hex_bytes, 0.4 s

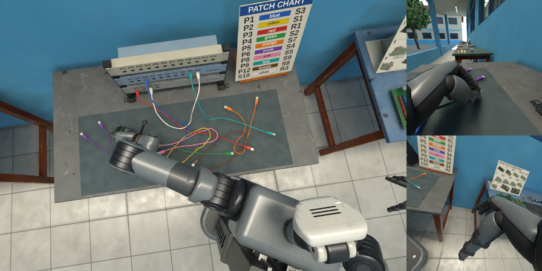R 727 972 -21, -30 95 4, 20 2 98, 96, tips 17 -13 122, 29 106 123, 6 107 125, -18 107 121. L -415 1161 289, -41 71 56, 91 29 29, 0, tips 17 -37 123, 24 -48 123, 6 -60 125, -14 -43 56. Base. Camera 1196, 0 98 21, 100 0 0

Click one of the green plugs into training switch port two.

8008008008008008000008008008008008008008008008008008008007BB81D84F800800800FFF800800800800800800800800800800800800800800800
